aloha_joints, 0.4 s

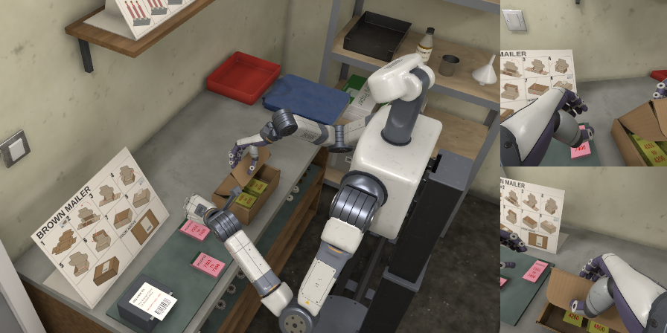R joints 35 19 -42 119 26 -87 67, 502 7 179, -3 46 -88, 100 -2 -5, 49, tips 17 11 124, 21 73 125, 4 78 125, -13 80 121, -27 80 109. L joints 2 30 1 121 49 -58 32, 523 202 163, 23 -63 -75, -97 -10 -21, 34, tips 15 -24 124, 21 -72 125, 4 -74 125, -13 -74 121, -27 -76 109. Torso joints 792. Base. Camera -51 1076 1346, 31 -65 -69, -88 -48 5
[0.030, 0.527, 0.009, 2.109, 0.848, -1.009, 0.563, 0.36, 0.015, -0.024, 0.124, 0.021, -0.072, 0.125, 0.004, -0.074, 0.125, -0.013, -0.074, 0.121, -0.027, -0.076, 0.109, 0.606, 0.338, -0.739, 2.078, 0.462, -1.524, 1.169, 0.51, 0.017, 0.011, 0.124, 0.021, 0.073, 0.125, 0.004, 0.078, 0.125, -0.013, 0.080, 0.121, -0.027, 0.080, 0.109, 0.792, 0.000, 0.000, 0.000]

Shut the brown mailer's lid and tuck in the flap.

[-0.108, 0.441, 0.074, 2.209, 0.371, -0.826, 0.524, 0.29, 0.015, -0.026, 0.124, 0.021, -0.068, 0.125, 0.004, -0.071, 0.125, -0.012, -0.069, 0.121, -0.027, -0.071, 0.109, 0.560, 0.339, -0.966, 2.131, 0.124, -1.578, 1.180, 0.57, 0.016, 0.008, 0.124, 0.021, 0.077, 0.125, 0.004, 0.081, 0.125, -0.013, 0.084, 0.121, -0.027, 0.084, 0.109, 0.792, 0.000, 0.000, 0.000]
